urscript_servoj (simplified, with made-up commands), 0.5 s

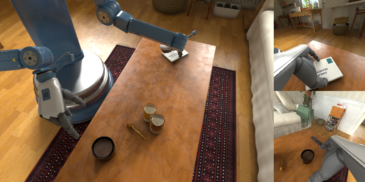R joints 25 26 -63 109 -4 -78 99, 625 -11 593, 16 34 -93, 91 -42 1, 86, tips 21 -7 177, 21 139 178, 8 62 106, -14 57 94, -30 56 85. L joints 2 7 39 78 -36 -105 154, 290 713 438, -8 45 -89, 99 14 -2, 54, tips 22 -16 177, 22 -118 178, 9 -64 89, -14 -61 80, -31 -59 72. Torso joints 278. Camera 1042 52 1225, -55 27 -79, 44 90 0
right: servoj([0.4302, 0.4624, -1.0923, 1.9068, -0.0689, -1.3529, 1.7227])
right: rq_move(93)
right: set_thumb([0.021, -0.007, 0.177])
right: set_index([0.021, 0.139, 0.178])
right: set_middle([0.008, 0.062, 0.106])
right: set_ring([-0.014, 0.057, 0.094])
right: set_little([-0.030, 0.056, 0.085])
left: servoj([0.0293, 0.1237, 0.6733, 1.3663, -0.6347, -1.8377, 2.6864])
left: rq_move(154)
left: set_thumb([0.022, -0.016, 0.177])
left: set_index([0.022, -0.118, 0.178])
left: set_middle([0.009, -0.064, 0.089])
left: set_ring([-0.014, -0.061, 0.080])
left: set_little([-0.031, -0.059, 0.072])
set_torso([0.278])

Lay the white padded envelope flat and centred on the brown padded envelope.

right: servoj([0.4307, 0.4616, -1.0925, 1.9060, -0.0686, -1.3535, 1.7223])
right: rq_move(94)
right: set_middle([0.008, 0.061, 0.105])
right: set_ring([-0.014, 0.057, 0.093])
right: set_little([-0.030, 0.055, 0.084])
left: servoj([0.0291, 0.1227, 0.6758, 1.3635, -0.6318, -1.8352, 2.6832])
left: rq_move(161)
left: set_thumb([0.021, -0.013, 0.178])
left: set_index([0.021, -0.120, 0.180])
left: set_middle([0.009, -0.063, 0.096])
left: set_ring([-0.014, -0.059, 0.085])
left: set_little([-0.030, -0.058, 0.074])
